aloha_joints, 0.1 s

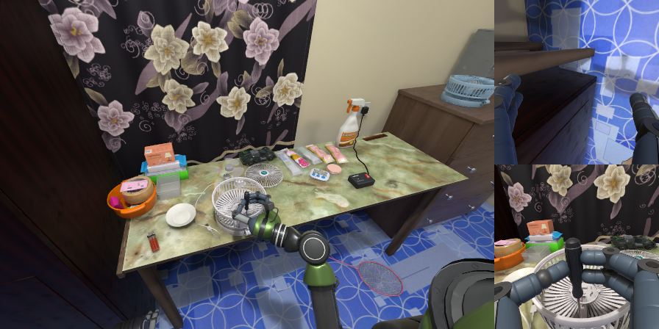R joints 10 -10 137 71 -67 42, 550 -154 878, 98 19 -1, 19 -98 -1, 10, tips 0 -15 129, 12 12 129, -12 12 129. L joints -1 -15 105 0 -100 -1, 412 216 439, 50 -1 -86, -86 2 -50, 126, tips 0 75 145, 12 -74 147, -12 -74 147. Torso joints 335. Camera 113 -25 1355, 76 -23 -60, -29 -96 0
[-0.014, -0.264, 1.837, -0.005, -1.745, -0.011, 1.00, 0.000, 0.075, 0.145, 0.012, -0.074, 0.147, -0.012, -0.074, 0.147, 0.170, -0.171, 2.396, 1.242, -1.171, 0.730, 0.08, 0.000, -0.015, 0.129, 0.012, 0.012, 0.129, -0.012, 0.012, 0.129, 0.335]

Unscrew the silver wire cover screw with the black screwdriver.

[-0.014, -0.263, 1.837, -0.005, -1.746, -0.011, 1.00, 0.000, 0.075, 0.145, 0.012, -0.074, 0.147, -0.012, -0.074, 0.147, 0.316, -0.033, 2.255, 1.530, -1.514, 0.652, 0.00, 0.000, 0.000, 0.118, 0.012, 0.002, 0.124, -0.012, 0.002, 0.124, 0.334]
